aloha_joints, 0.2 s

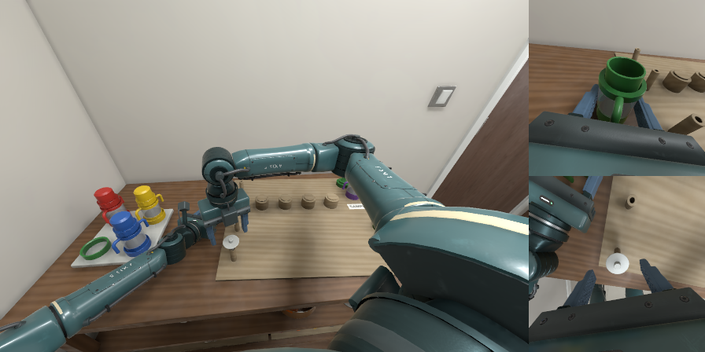R joints 84 43 -85 114 -93 92 78, 406 -148 950, 0 1 -100, -12 -99 -1, 77. L joints 62 5 -93 65 -16 -15 -95, 596 -159 863, 63 -71 -31, -75 -66 -1, 57. Torso joints 392. Base. Head -35 34. Camera 102 -51 1339, 68 -47 -56, -57 -82 0
[1.074, 0.093, -1.618, 1.136, -0.273, -0.259, -1.658, 0.52, 1.470, 0.749, -1.482, 1.992, -1.628, 1.614, 1.355, 0.70, 0.392, 0.000, 0.000, 0.000, -0.607, 0.592]

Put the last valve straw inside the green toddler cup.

[1.074, 0.093, -1.618, 1.136, -0.272, -0.259, -1.658, 0.43, 1.459, 0.753, -1.489, 1.994, -1.641, 1.604, 1.353, 0.33, 0.392, 0.000, 0.000, 0.000, -0.606, 0.592]
